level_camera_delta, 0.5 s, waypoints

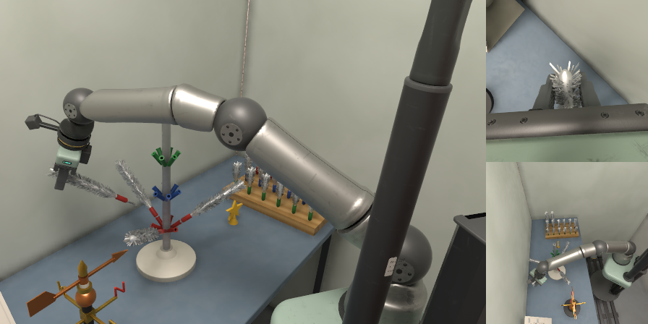R -399 526 887, -36 92 15, -19 -23 95, 30. Base. Camera 787, 4 45 89, 100 -8 0

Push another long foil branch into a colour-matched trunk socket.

R532562500499500498497
